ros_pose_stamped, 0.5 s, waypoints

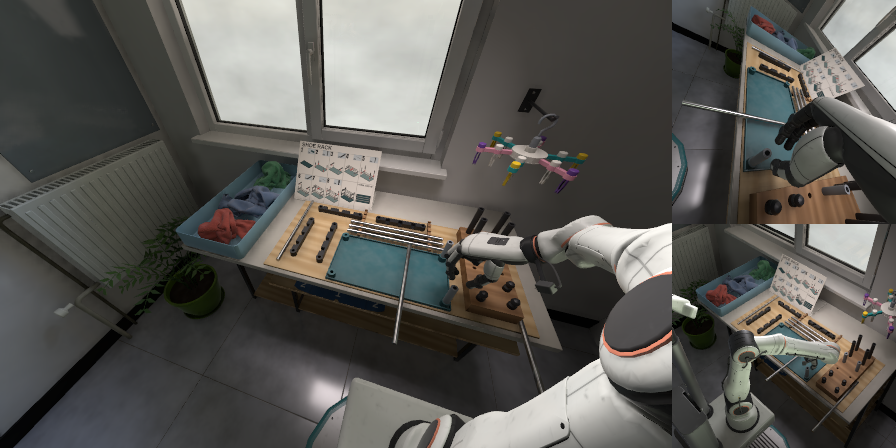R 497 -70 158, 2 1 -100, 49 87 2, 28, tips 22 42 176, 34 91 178, 9 92 178, -14 57 93, -30 56 83. Base. Camera 20 180 731, 70 22 -68, 29 -96 0
pose: {position: {x: 0.4973, y: -0.0702, z: 0.1581}, orientation: {x: 0.255, y: 0.967, z: 0.010, w: 0.010}}
gripper: {position: 0.0284}
thumb: {thumb_x: 0.0218, thumb_y: 0.0418, thumb_z: 0.1763}
index: {index_x: 0.0336, index_y: 0.0912, index_z: 0.1783}
middle: {middle_x: 0.0088, middle_y: 0.0917, middle_z: 0.1781}
ring: {ring_x: -0.0140, ring_y: 0.0569, ring_z: 0.0925}
little: {little_x: -0.0304, little_y: 0.0555, little_z: 0.0831}
base: {forward: 0.0000, left: 0.0000, turn_left: 0.000}

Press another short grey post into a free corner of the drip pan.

pose: {position: {x: 0.5552, y: -0.0958, z: 0.1635}, orientation: {x: 0.507, y: 0.862, z: 0.008, w: 0.008}}
gripper: {position: 0.0282}
thumb: {thumb_x: 0.0220, thumb_y: 0.0414, thumb_z: 0.1764}
index: {index_x: 0.0335, index_y: 0.0911, index_z: 0.1784}
middle: {middle_x: 0.0087, middle_y: 0.0916, middle_z: 0.1782}
ring: {ring_x: -0.0143, ring_y: 0.0573, ring_z: 0.0934}
little: {little_x: -0.0303, little_y: 0.0555, little_z: 0.0846}
base: {forward: 0.0001, left: 0.0000, turn_left: 0.000}
